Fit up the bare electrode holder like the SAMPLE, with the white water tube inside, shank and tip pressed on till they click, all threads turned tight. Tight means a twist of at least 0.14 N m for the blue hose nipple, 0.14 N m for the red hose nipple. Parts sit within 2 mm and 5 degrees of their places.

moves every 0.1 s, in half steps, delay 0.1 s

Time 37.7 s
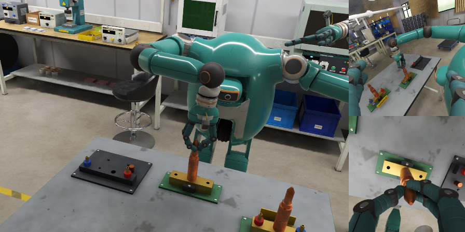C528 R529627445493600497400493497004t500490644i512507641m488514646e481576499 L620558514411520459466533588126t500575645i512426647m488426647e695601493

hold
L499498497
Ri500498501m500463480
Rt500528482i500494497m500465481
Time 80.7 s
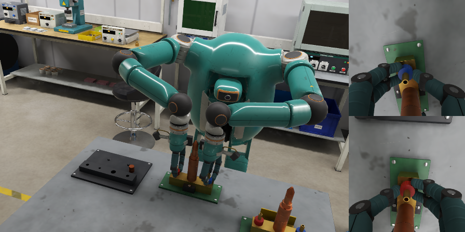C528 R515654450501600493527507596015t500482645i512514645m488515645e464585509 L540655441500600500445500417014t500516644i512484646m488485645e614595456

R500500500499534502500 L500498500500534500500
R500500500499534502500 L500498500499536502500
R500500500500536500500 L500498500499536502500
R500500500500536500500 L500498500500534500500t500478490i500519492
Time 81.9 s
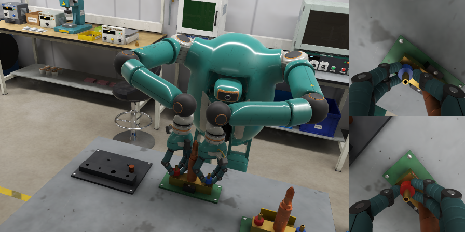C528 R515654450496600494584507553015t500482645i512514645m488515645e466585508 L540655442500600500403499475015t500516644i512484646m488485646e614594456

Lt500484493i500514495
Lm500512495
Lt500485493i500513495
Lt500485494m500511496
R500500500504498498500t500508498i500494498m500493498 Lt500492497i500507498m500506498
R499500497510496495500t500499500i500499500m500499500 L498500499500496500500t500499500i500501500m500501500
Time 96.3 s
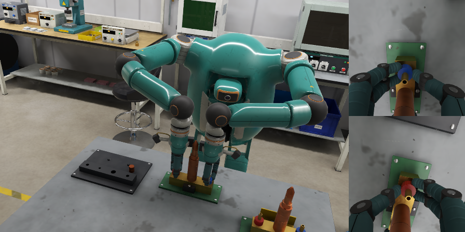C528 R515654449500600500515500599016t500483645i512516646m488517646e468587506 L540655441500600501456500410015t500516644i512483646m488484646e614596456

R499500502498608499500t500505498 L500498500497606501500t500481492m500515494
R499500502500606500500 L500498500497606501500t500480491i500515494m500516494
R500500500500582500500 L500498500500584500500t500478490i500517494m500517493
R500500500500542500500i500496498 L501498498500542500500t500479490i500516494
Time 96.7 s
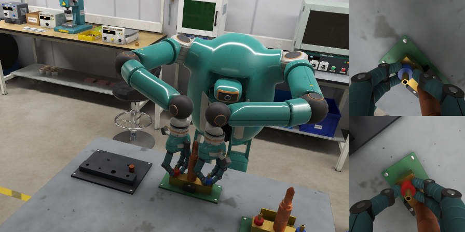C528 R514654450500600500579500561017t500483645i512516647m488517647e467586507 L540655442500600500406500466015t500516644i512484646m488484646e614594456

Rt500505499i500496499m500496499 L501498498t500480491i500515494m500516494
Rt500504499 Lt500482491i500514494m500515494
Lt500483492i500513495m500514495
Rt500502499i500498499m500498499 Lt500491497i500507498m500507498
R500500500500496500500t500500499i500500499m500499500 L501498498500496500500t500499500i500501500m500501500
R500500500500492500500t500499500i500502500m500501500 L501498498500492500500t500501500i500499500m500499500
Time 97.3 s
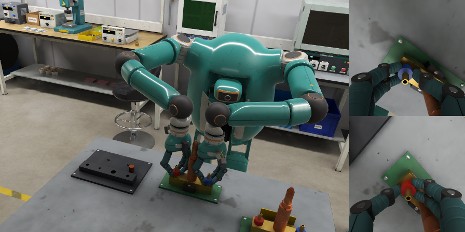C528 R514654450500600500585500552017t500483646i512516647m488517647e467586507 L540655442500600500403500476015t500516645i512484646m488484646e613594456

R501500498500490500500t500497500i500503500m500503500 L501500498500488500500t500502500i500497500m500497500
R501500498500466500500t500496500i500504500m500504500 L501500498500466500500t500503499i500496499m500497499
R501500498500426500500t500496500i500504500m500504500 L501500498500426500500
R501500498500400500500t500497500 L501500498500398500500i500498500m500498500
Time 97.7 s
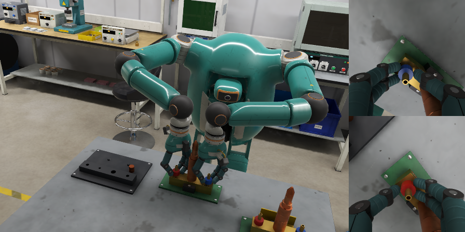C528 R515654450500600500573500569024t500479646i512520647m488520647e467586507 L541655441500600500410500457022t500520645i512481646m488481646e614594456

R503500499502390501500m500501500 L500500500500390500500m500499500
R502500501502388501500 L500500500501390498500
R502500501500388500500 L502500501501388498500m500499500
R500500500500388500500 L503500499500388500500t500502501i500499501
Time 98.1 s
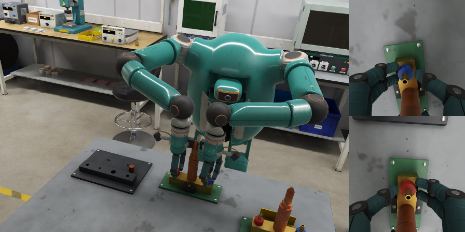C528 R515654449500600500511500599028t500477646i512522647m488522647e468587506 L541655441500600500459500409024t500521644i512479646m488480646e614595456

R500500500500388500500 L503500499500388500500m500498500
R503500499500412500500 L501500498500412500500t500502501
R502500501500456500500 L500500500500456500500
R500498500
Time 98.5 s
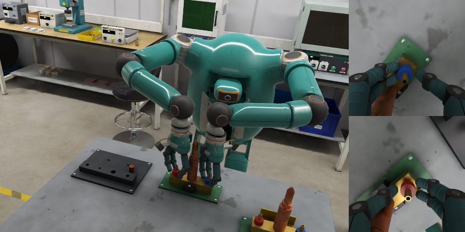C528 R515654450500600500440500580028t500477646i512522647m488522647e467587506 L541655441500600500533500406027t500522645i512478647m488478646e614596456

Lm500500501
hold
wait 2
L500502500
hold
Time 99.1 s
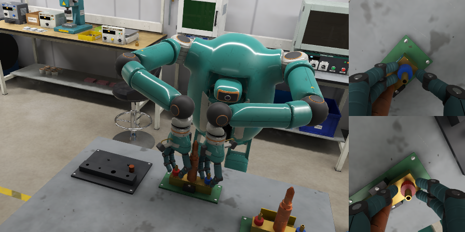C528 R515654450500600500436500577028t500477646i512522647m488522647e467587506 L541655441500600500538500407028t500523645i512478647m488478647e614596456

hold
hold
R500500500500504500500t500506500i500495500m500494500 L499500502500504500500t500495500i500506500m500506500
R500500500500510500500 L499500502500508500500
R500500500500518500500i500495500 L500500500500516500500
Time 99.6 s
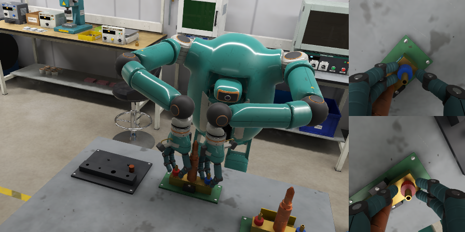C528 R515654450500600500437500577027t500478646i512521647m488521647e467587506 L541655441500600500537500407026t500522645i512479647m488479647e614596456

R500500500500528500500t500510496i500492497m500492497e503492499 L500500500500530500500t500496499i500504499m500504499
R500500500500558500500t500517493i500487495m500487495 L499500497500560500500t500489495i500509496m500509496
R498500499500590500500t500515494i500489496 L498500499500590500500t500483492i500514494m500514494
R498500499500604500500t500513495i500490497m500489496 L498500499500604500500t500486494i500512495m500512495
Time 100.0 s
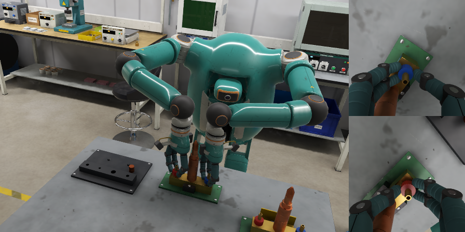C528 R515654449500600500458500591016t500483645i512516646m488517646e468586506 L541655441500600500512500401017t500517645i512483647m488483647e614596456

R497500501500606500500i500491497 L498498499499606502500t500485494i500513495m500513495
R497500501500608500500t500512495m500490497 L500498500499606502500t500483493i500515495m500515495
R497500501500608500500t500511496i500492497m500491497 L500498500499608502500i500515494m500515494
R499498502499608502500t500510496 L499498502500608500500
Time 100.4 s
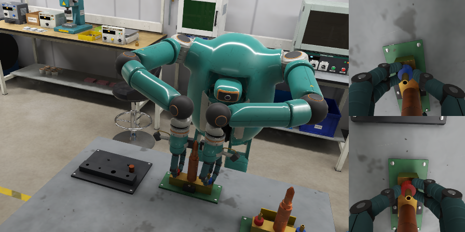C528 R515654449500600500534500594015t500484645i512516646m488517646e468586507 L540655441500600500440500420015t500516644i512484646m488484646e614595456

R499498502499600502500i500493498 L500498500500600500500i500514495m500514495
R500500500500562500500m500492497 L500498500499562502500t500484493i500513495m500513495
R500500500500524500500t500509497 L500498500499524502500t500485494i500512496m500512496
hold
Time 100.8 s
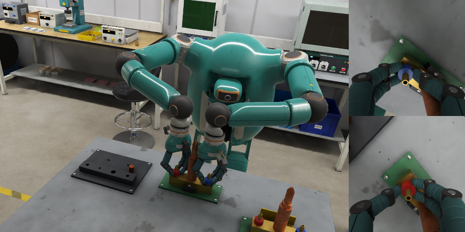C528 R514654450500600500584500554016t500484645i512516646m488517646e467586507 L540655442500600500403500474015t500516644i512484646m488484646e614594456

Lt500486495i500511496
R500500500500498500500t500507497i500495498m500494498 L501498498500498500500t500490496i500508497m500509497
R500500500500496500500t500502499i500498499m500498499 L501498498500496500500t500496499i500503499m500503499
R500500500500494500500t500499500i500501500m500501500 L501498498500494500500t500501500i500499500m500499500
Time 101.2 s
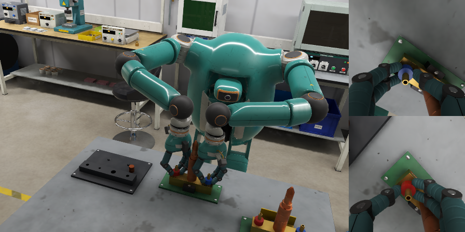C528 R515654450500600500585500552016t500483645i512516646m488517646e467586507 L540655442500600500403500476015t500517645i512484646m488484646e614594456

R500500500500492500500t500498500i500502500m500502500 L500498500500492500500t500502500i500498500m500498500
R500500500500482500500t500497500i500503500m500503500 L500500500500482500500t500503500i500497500m500497500
R501500498500446500500t500496500i500504500m500504500 L500500500500448500500t500503500i500496500m500497500
R501500498500410500500 L501502498501410498500
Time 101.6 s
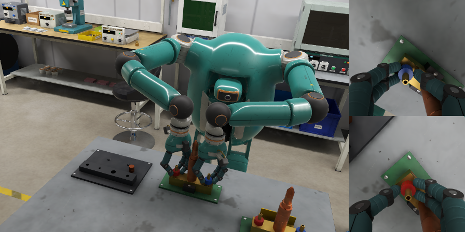C528 R515654450500600500578500563022t500480645i512519646m488519646e467586507 L540655441500600500407500464021t500520645i512482647m488481647e614594456

R501500498500394500500 L501500498501392498500m500497500
R503500499500390500500t500499500 L500500500500388500500t500501500i500498500
R503500499500388500500t500499500i500501500 L500500500500388500500t500501500
R502500501500388500500 L503500499501390498500t500502500
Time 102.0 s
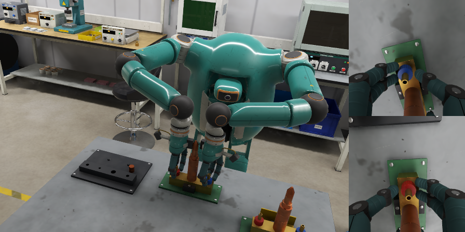C528 R515654449500600500522500598027t500478646i512521646m488522647e467587507 L541655441500600500450500413026t500522645i512479647m488478647e614595456

R502498501503388499500e501494498 L503500499501390498500
R500498500502396501500 L502500501500396500500
R500500500500434500500 L502500501500434500500
L500498500500474500500
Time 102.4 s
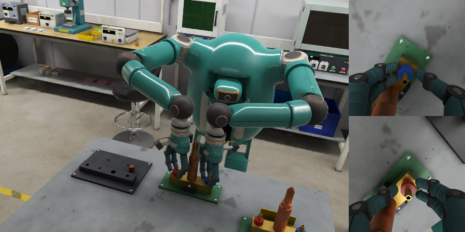C528 R515654449500600500444500583028t500477646i512522646m488522647e468586506 L541655441500600500528500404028t500523645i512478647m488478647e614596456

R500500500500496500500 L500500500
hold
hold
R500500500500504500500t500504500i500496500m500496500 L500500500500506500500t500496500i500504500m500505500
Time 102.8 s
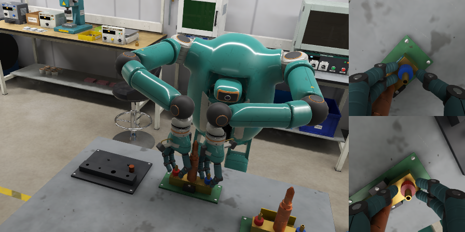C528 R515654450500600500436500576028t500477646i512522646m488522647e468586506 L541655441500600500539500408029t500523645i512478647m488478647e614596456

R500500500500510500500t500505500i500495500m500495500 L500500500500510500500t500495500i500505500m500506500
R500500500500518500500t500505500 L500500500500518500500i500505500
R500500500500530500500t500504498i500497499m500497499 L498500499500530500500t500496499i500503499m500504499
R500500500500560500500t500515494i500489496m500488496 L498500499500560500500t500486494i500511496m500512495
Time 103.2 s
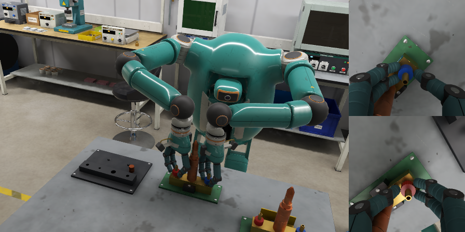C528 R515654449500600500441500581020t500481646i512518646m488518647e468586506 L541655441500600500531500405020t500519645i512482647m488482647e614596456

R498500499500588500500t500524488i500482492m500481492 L498500499500588500500t500484493i500512495m500513494
R498500499498602499500t500525487i500481492m500480491 L498498499499602502500t500486495m500511496
R497498501498606499500t500524488m500481492 L500498500499606502500t500486494i500512496m500512496
R497498501500608500500t500522489i500482493 L500498500499608502500t500484493i500513495m500514495
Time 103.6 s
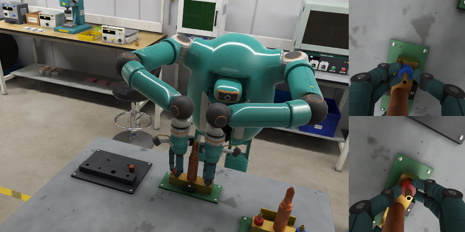C528 R515655449500600500494500600014t500484644i512516645m488516646e467587506 L541655441500600500475500403015t500516644i512484646m488484646e614595456

R499498502500608500500i500483493m500482493 L499498502500608500500t500482492i500515495m500515494
R499498502499608502500 L499498502500608500500t500481491i500516494m500516493
R499498502499600502500e500490500 L500498500499600502500t500479490i500517493m500518493
R500498500500564500500 L500498500499564502500t500480491i500516494m500517494
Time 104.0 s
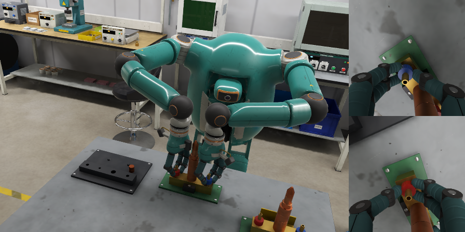C528 R514655450500600500567500574014t500484644i512515645m488516646e467587507 L540655442501600501413501450015t500516644i512484646m488484646e613594456

R500498500500524500500t500521490i500484494m500483493 Lt500481491i500515494m500516494
hold
Lt500483492i500514495m500515494
Lt500484493i500513495m500514494
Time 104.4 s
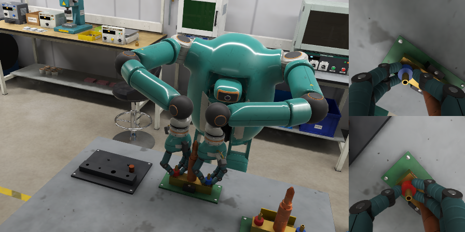C528 R514655450500600500585500552014t500484644i512516645m488516646e467586507 L540655442500600500403500476015t500516644i512484646m488485646e614594456

Rt500520491 Lm500513495
Lt500485494i500512496
R501496498
hold
Rt500519491i500485494m500485494
Rt500518492i500486495 Lt500486494i500511496m500512496
Rm500486495 Lm500511496
Rt500509497i500493498m500493498 Lt500493497i500505498m500506498
R500496500500496500500t500501500i500499500m500499500 L500498500500496500500t500499500i500501500m500501500
R500498500500492500500t500499500i500501500m500501500 L501498498500492500500t500502500i500499500m500499500
R501498498500490500500t500498499i500502499m500502499 L500500500500490500500t500503500i500497500m500498500
R501500498500466500500t500497499i500503499m500503499 L500500500500466500500t500503500i500496500m500497500
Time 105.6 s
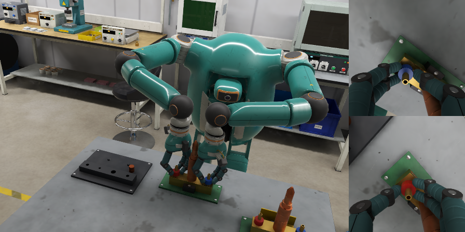C528 R514654450500600500584500555018t500483645i512517646m488518647e467585507 L540655442500600500404500473018t500518645i512483647m488483647e614594456

R501500498500426500500 L500502500500426500500t500503500
R500500500500400500500 L501502498500400500500t500501500i500498500m500498499
R502500501500390500500 L501500498501390498500t500501500i500499500m500498500
R502500501502388501500 L501498498501388498500t500501500i500499500m500498500
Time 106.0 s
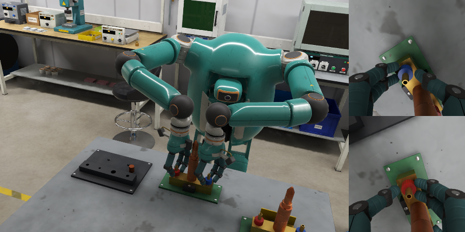C528 R515654449500600500550500587023t500480644i512520646m488520646e467586507 L540655441500600500426500433024t500521645i512480646m488480647e614594456

R502502501502388501500t500498501i500501501m500501501 L502500501500388500500m500498500
R502500501501390498500 L503500499500388500500t500501500i500499500
R502500501501388498500t500498501i500502501m500501501 L503498499500388500500t500501500i500499500
R500500500500412500500m500501500 L502498501501414498500
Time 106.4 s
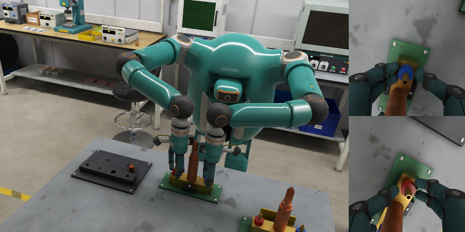C528 R515654449500600500471500596025t500479645i512521646m488521646e467587506 L541655441500600500500500400027t500522645i512479647m488478647e614595456

R500500500500456500500t500499500 L500500500500458500500
Rt500499500 L500500500500488500500
hold
hold
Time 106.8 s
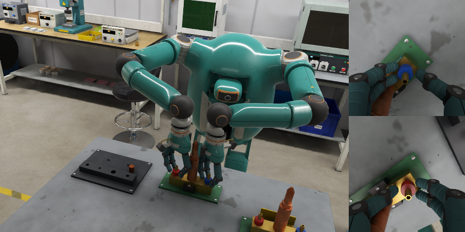C528 R515654450500600500435500576027t500477645i512522647m488522646e467587506 L541655441500600500538500408028t500523645i512478647m488478647e614596456

R500498500499504502500t500505500i500495500m500496500 L500500500500504500500t500496500i500505500m500505500
R500498500499510502500 L498500499500510500500
R500500500500518500500i500495500m500496500 L498500499500518500500t500496500i500505500m500505500
R500500500500530500500t500504499i500497499m500497499 L500498500500530500500t500497499i500503499m500503499
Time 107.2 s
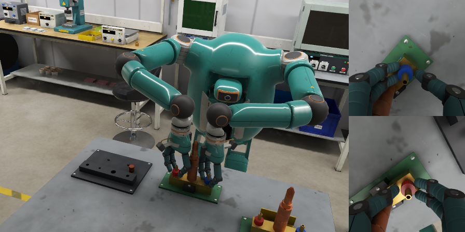C528 R515654450500600500438500579022t500480645i512519647m488520646e467587506 L541655441500600500535500406022t500520645i512481647m488481647e614596456

R498500499500560500500t500515494i500489496m500489496 L500498500500560500500t500486494i500512495m500511495
R498500499500588500500t500520491i500485494m500485494 L498500499499588502500t500477489i500519492m500518492
R498500499500604500500t500518492i500486495m500487495e500492500 L498500499499602502500t500477489i500519492m500518492
R498498499500606500500m500487496 L499498502499608502500t500476488i500520492m500520492
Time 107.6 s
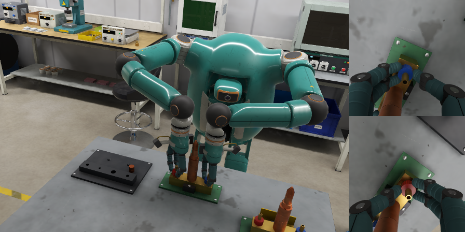C528 R515654449500600500475500597015t500484645i512516646m488517645e467587506 L541655441500600500494500400015t500516644i512484646m488484645e614595456

R499498502497608501500t500516493m500488496 L499498502500608500500t500476487i500521491m500520491
R499498502497608501500t500515494i500488496 L499498502500608500500t500475487i500522491m500521492
R499498502500608500500m500489496 L499498502499608502500i500521491
R500498500500600500500t500514494i500489496 L499498502499600502500
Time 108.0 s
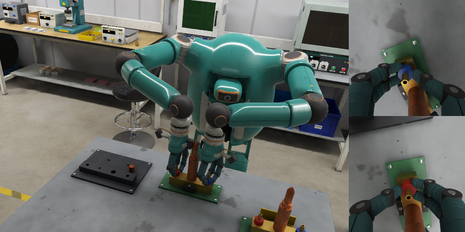C528 R515654450500600499551501586015t500484645i512516646m488516646e467586507 L540655441500600500425501434014t500516644i512484645m488485645e613594456

R500498500500562500500t500513494m500490497 L500498500500562500500
R500498500500524500500 L500498500500524500500t500476488i500520492m500519492
Rt500512495i500490496m500491497 Lt500477489i500519492m500518492
Ri500491497 Lt500478490i500518493
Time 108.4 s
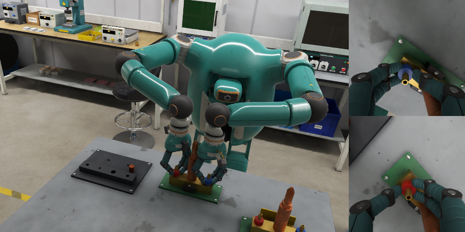C528 R514654450500600500586500552015t500484645i512516646m488517646e467586507 L540655442500600500403501476014t500516644i512484646m488485646e613594456

Rt500511496 Lt500479490m500517493
Rm500492497 Lt500480490i500517493m500516493
Lt500481491i500516494m500515494
Rt500510496i500492497 L501496498i500515494
Rm500493498 Lt500482492m500514494
hold
Rt500509496
Li500514494
R501500498500498500500t500505498i500496499m500496499 L500498500500498500500t500491497i500507498m500507498
R501500498500496500500t500501500i500499500m500499500 L500498500500496500500t500499500i500501500m500501500
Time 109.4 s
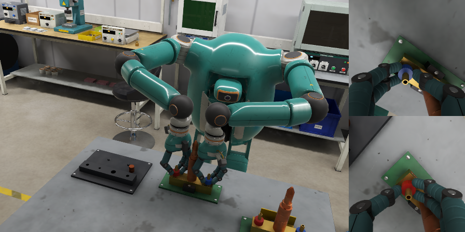C528 R514654450500600500585500553016t500483645i512516646m488517646e467586507 L540655442500600500403500476015t500517644i512484646m488484646e614594456

R500500500500492500500t500499500i500501500m500502500 L501498498500492500500t500501500i500499500m500499500
R500500500500490500500t500497500i500503500m500503500 L501498498500490500500t500502500i500497500m500497500
R501500498500468500500t500496500i500504500m500504500 L501500498500468500500t500503499i500497499m500497499
R501500498500428500500 L500500500500428500500
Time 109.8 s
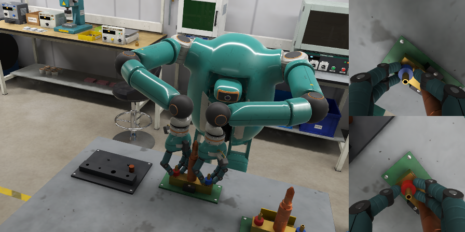C528 R514654450500600500581500559021t500481645i512519647m488519646e467586507 L540655441500600500405500469020t500519645i512482646m488482647e614594456

R503500499500398500500m500501500 L500500500500398500500i500498500
R502500501500388500500t500498500 L501500498501390498500
R502500501500388500500i500501500m500501500 L501500498501388498500t500501501i500498501m500498501
R500500500502388501500 L500500500500388500500t500501501
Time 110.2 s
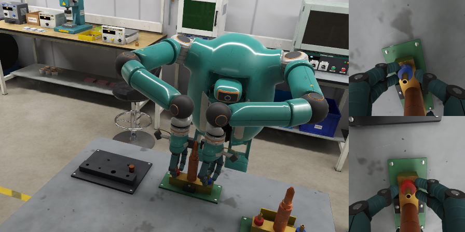C528 R515654449500600500521500598026t500478645i512521647m488521646e467586506 L541655441500600500450500413024t500521644i512480646m488480646e614594456

R500500500502388501500t500499500 L502500501500388500500t500501501e503512502
R503500499500388500500 L503500499501388498500t500501500i500499500m500499500
R503500499500414500500 L502500501501414498500t500501500
R502500501500456500500 L502500501500456500500m500499500
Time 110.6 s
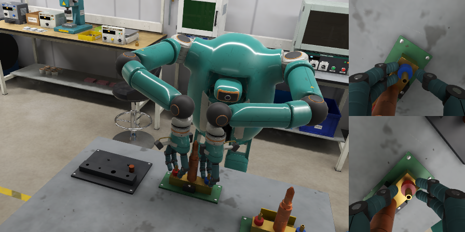C528 R515654449500600500444500583028t500477645i512522647m488522646e468587506 L541655441500600500528500404027t500522645i512478647m488479647e614596456

hold
hold
hold
R498500499500504500500t500505500i500495500m500495500 L498500499500504500500t500496500i500505500m500505500
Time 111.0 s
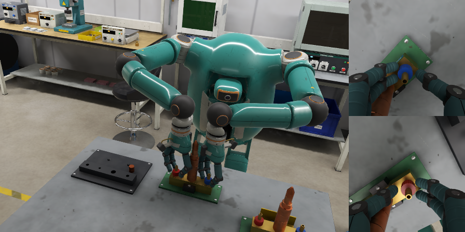C528 R515654450500600500436500576028t500477645i512522647m488522646e468587506 L541655441500600500538500408028t500523645i512478647m488478646e614596456

R498500499500510500500 L498500499500510500500
R500500500500518500500t500505500i500495500 L500500500500518500500i500505500m500505500
R500500500500530500500t500504499i500496499m500497499 L500500500500530500500t500498499i500503499m500502499
R500500500500560500500t500513495i500490496m500490496 L500500500500560500500t500486495i500511496m500511496
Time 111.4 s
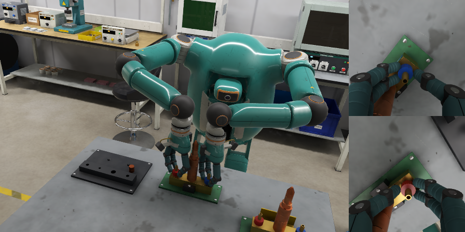C528 R515654449500600500443500582019t500481645i512517647m488518647e468587506 L541655441500600500529500404020t500519645i512482647m488482647e614596456

R498500499500590500500t500520491i500485494m500484494e500492500 L498500499500588500500t500476488i500519492m500519492
R498498499500604500500t500518491 L498498499499604502500t500472485i500523489m500522490
R498498499498606499500t500518492i500485495 L500498500499608502500t500475486i500522490
R499498502497608501500t500513495i500489496m500489497 L500498500499608502500t500475487
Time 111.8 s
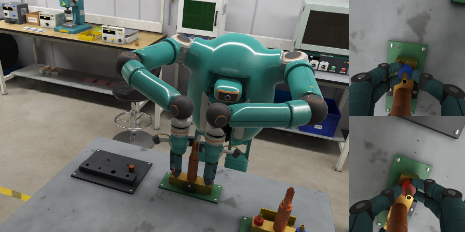C528 R515654449500600500505500600015t500484644i512516646m488516646e468586506 L541655441500600501465500406014t500515644i512484646m488485645e614596456

R499498502499608502500 L500498500499606502500i500521491m500521491
R500498500500606500500m500490497 L500498500499606502500t500476487
R500498500500600500500t500512495i500490497m500491497 L500498500497600501500
R500498500500564500500 L500498500498564499500t500476488i500520492m500520492
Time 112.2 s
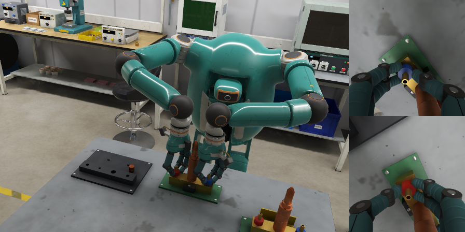C528 R514654450500600500574500567015t500484645i512516646m488516646e467586507 L540655442500600500409500458014t500516644i512484646m488485645e614595456

R500498500500524500500t500513495m500490497 L501496498500524500500
Rt500510496i500492497m500492497
Rt500509497m500493498 L501498498t500477489m500519492
Rt500506497i500495498m500495498 Lt500483492i500514494m500514494
R501498498500496500500t500502499i500498499m500498499 L501498498499496502500t500494498i500505499m500505499
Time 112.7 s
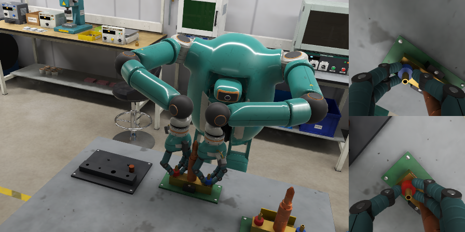C528 R514654450500600500585500552016t500483645i512516646m488517646e467586507 L540655442500600500403501476014t500516644i512484646m488485646e613594456

R501498498500494500500t500499500i500501500m500501500 L501498498499494502500t500501500i500499500m500499500
R501498498500492500500t500498500i500502500m500502500 L501498498500490500500t500502500i500498500m500498500
R501500498500482500500t500497500i500503500m500503500 L499500497500480500500t500502500i500497500m500497500
R500500500500448500500t500497500i500503500m500504500 L499500497500446500500t500502500
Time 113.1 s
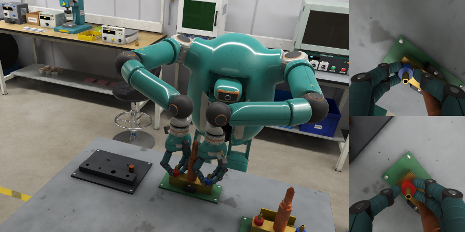C528 R515654450500600500583500555019t500482645i512518647m488518646e467586507 L540655442500600500404500473018t500518645i512483646m488483646e614594456

R500502500500410500500m500503500 L501500498500410500500i500498500
R500502500500392500500i500502500 L500500500501392498500t500500499m500499499
R503500499500390500500t500498500 L500500500501390498500m500500499
R503500499502388501500 L502500501500390500500
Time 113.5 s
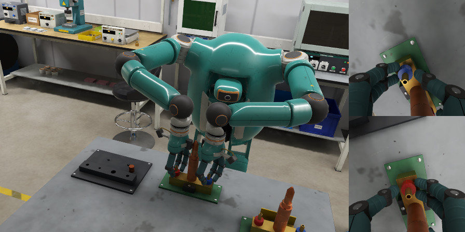C528 R515654449500600500541500591025t500479645i512521647m488521646e467586507 L541655441500600500434500425023t500520644i512480646m488480646e614595456

R502500501502388501500i500501500 L503500499500388500500
R502500501500388500500 L503500499501388498500t500502501i500499500m500498501
R500498500500396500500m500501500 L502500501501396498500i500498500
R500498500500434500500 L500500500500434500500t500502501
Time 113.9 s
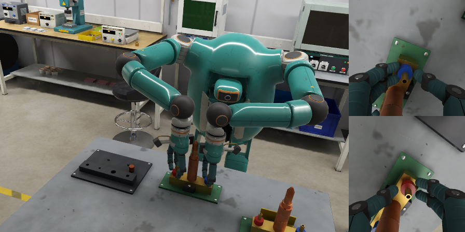C528 R515654450500600500461500592027t500477645i512522647m488522646e468587506 L541655441500600500509500400022t500520644i512480646m488480646e614596456

R501498498500474500500 L501500498500474500500t500502501
Lt500502501m500499500
R500500500
hold
